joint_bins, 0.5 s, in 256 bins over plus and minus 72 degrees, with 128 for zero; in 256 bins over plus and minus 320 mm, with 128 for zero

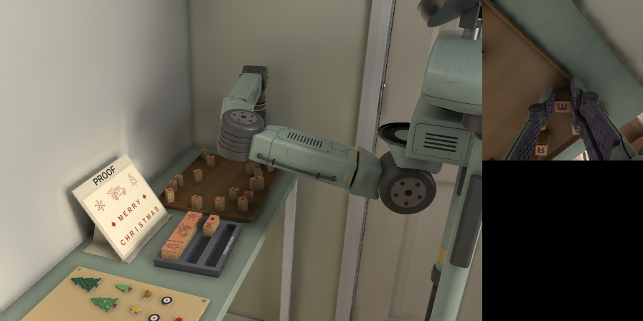R joints -16 100 85 93 79 95 -38, 687 -277 39, 0 0 -100, -64 -77 0, 21. Torso joints 585. Base. Camera 170 936 633, 38 -82 -42, -91 -42 0

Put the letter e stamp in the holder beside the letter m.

128 131 125 126 125 131 129 0 128 128 128 128
